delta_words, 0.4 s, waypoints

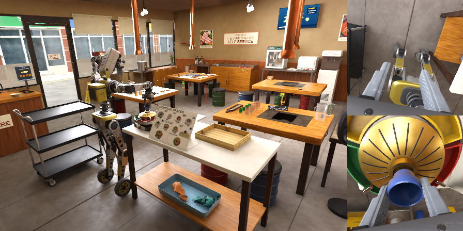R -273 592 1998, -11 97 -23, 90 0 -44, 47. L -622 342 2483, 0 100 0, 74 0 -67, 46. Base. Camera 798, -1 33 94, 100 3 0

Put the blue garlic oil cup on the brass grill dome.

R down 10 away 1 close 10 L right 0 B500500500
